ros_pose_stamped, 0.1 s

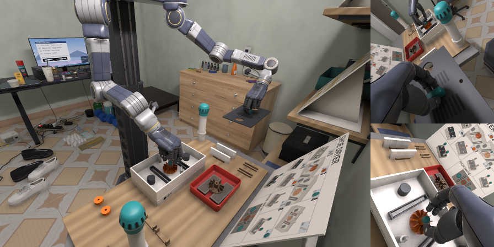R 481 -190 93, 0 0 -100, 86 50 0, 24, tips 15 28 124, 24 66 125, 6 67 126, -10 40 66, -21 39 59. L 542 296 162, 0 0 -100, 0 100 0, 9, tips 15 -35 124, 24 -59 125, 6 -59 125, -10 -41 59, -20 -38 54. Base. Camera 864 -536 529, -59 65 -48, 73 69 4
right_pose: {position: {x: 0.4807, y: -0.1903, z: 0.0929}, orientation: {x: -0.498, y: -0.867, z: 0.000, w: 0.002}}
right_gripper: {position: 0.0238}
right_thumb: {thumb_x: 0.0145, thumb_y: 0.0277, thumb_z: 0.1242}
right_index: {index_x: 0.0236, index_y: 0.0664, index_z: 0.1255}
right_middle: {middle_x: 0.0063, middle_y: 0.0666, middle_z: 0.1256}
right_ring: {ring_x: -0.0096, ring_y: 0.0399, ring_z: 0.0661}
right_little: {little_x: -0.0211, little_y: 0.0394, little_z: 0.0591}
left_pose: {position: {x: 0.5419, y: 0.2957, z: 0.1620}, orientation: {x: -0.002, y: 1.000, z: -0.001, w: 0.001}}
left_gripper: {position: 0.0088}
left_thumb: {thumb_x: 0.0153, thumb_y: -0.0353, thumb_z: 0.1244}
left_index: {index_x: 0.0240, index_y: -0.0592, index_z: 0.1252}
left_middle: {middle_x: 0.0064, middle_y: -0.0590, middle_z: 0.1254}
left_ring: {ring_x: -0.0101, ring_y: -0.0409, ring_z: 0.0588}
left_little: {little_x: -0.0204, little_y: -0.0380, little_z: 0.0542}
base: {forward: 0.0000, left: 0.0000, turn_left: 0.000}

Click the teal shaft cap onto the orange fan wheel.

right_pose: {position: {x: 0.4796, y: -0.1906, z: 0.0835}, orientation: {x: -0.498, y: -0.867, z: 0.000, w: 0.002}}
right_gripper: {position: 0.0145}
right_thumb: {thumb_x: 0.0145, thumb_y: 0.0317, thumb_z: 0.1242}
right_index: {index_x: 0.0236, index_y: 0.0614, index_z: 0.1255}
right_middle: {middle_x: 0.0063, middle_y: 0.0606, middle_z: 0.1256}
right_ring: {ring_x: -0.0097, ring_y: 0.0399, ring_z: 0.0655}
right_little: {little_x: -0.0218, little_y: 0.0395, little_z: 0.0586}
left_pose: {position: {x: 0.5412, y: 0.2959, z: 0.1628}, orientation: {x: -0.002, y: 1.000, z: -0.001, w: 0.001}}
left_gripper: {position: 0.0000}
left_thumb: {thumb_x: 0.0170, thumb_y: -0.0543, thumb_z: 0.1179}
left_index: {index_x: 0.0224, index_y: -0.0503, index_z: 0.1221}
left_middle: {middle_x: 0.0057, middle_y: -0.0492, middle_z: 0.1206}
left_ring: {ring_x: -0.0104, ring_y: -0.0413, ring_z: 0.0583}
left_little: {little_x: -0.0201, little_y: -0.0376, little_z: 0.0544}
base: {forward: 0.0001, left: -0.0001, turn_left: 0.000}
